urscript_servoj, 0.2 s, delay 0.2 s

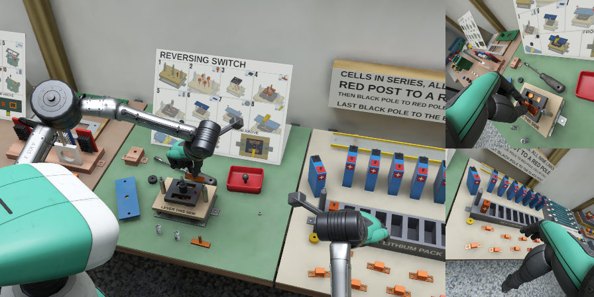R joints 74 65 -39 109 -113 89 -147, 535 -309 1068, 0 0 -100, 100 0 0, 96, tips 15 -12 123, 21 106 124, 4 106 125, -13 107 122, -28 104 102. L joints 130 22 -117 93 96 -105 142, 513 141 1011, 1 -1 -100, -14 -99 1, 0, tips 15 -39 125, 16 -57 126, 7 -44 65, -10 -43 57, -22 -41 52. Torso joints 223. Base. Camera -41 -550 1926, 50 52 -69, 68 -73 -5
servoj([1.2883, 1.1395, -0.6864, 1.8975, -1.9745, 1.5564, -2.5677]) # right
rq_move(0) # right
set_thumb([0.015, -0.012, 0.123]) # right
set_index([0.021, 0.106, 0.124]) # right
set_middle([0.004, 0.106, 0.125]) # right
set_ring([-0.013, 0.107, 0.122]) # right
set_little([-0.028, 0.104, 0.102]) # right
servoj([2.2648, 0.3902, -2.0476, 1.6284, 1.6763, -1.8290, 2.4808]) # left
rq_move(255) # left
set_thumb([0.015, -0.039, 0.125]) # left
set_index([0.016, -0.057, 0.126]) # left
set_middle([0.007, -0.044, 0.065]) # left
set_ring([-0.010, -0.043, 0.057]) # left
set_little([-0.022, -0.041, 0.052]) # left
set_torso([0.223])
set_base([0.000, 0.000, 0.0000])

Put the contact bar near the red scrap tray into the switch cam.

servoj([1.2898, 1.1388, -0.6861, 1.8962, -1.9749, 1.5572, -2.5689]) # right
servoj([2.2824, 0.4411, -2.1702, 1.7639, 1.7321, -1.7470, 2.6483]) # left
set_thumb([0.016, -0.049, 0.122]) # left
set_index([0.017, -0.047, 0.123]) # left
set_middle([0.007, -0.045, 0.063]) # left
set_ring([-0.011, -0.043, 0.057]) # left
set_little([-0.022, -0.041, 0.051]) # left
set_base([0.000, 0.000, 0.0003])
